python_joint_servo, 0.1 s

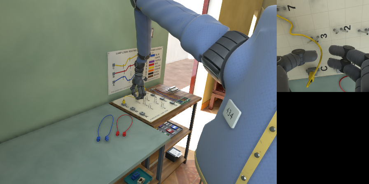R joints 133 56 118 84 28 28 1, 272 -1025 68, 4 3 -100, -49 87 1, 21, tips 0 -23 159, 15 21 160, -15 21 160. Torso joints 740. Base. Camera 399 287 684, -10 -91 -40, -100 8 5
arm.servo_j([2.323, 0.983, 2.062, 1.471, 0.496, 0.481, 0.014])
arm.gripper.move(0.021)
arm.move_thumb(0.000, -0.023, 0.159)
arm.move_index(0.015, 0.021, 0.160)
arm.move_middle(-0.015, 0.021, 0.160)
torso.move(0.740)
base.move(0.000, 0.000, 0.000)

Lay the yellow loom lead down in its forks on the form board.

arm.servo_j([2.383, 1.056, 2.032, 1.422, 0.590, 0.514, -0.019])
arm.move_index(0.015, 0.021, 0.161)
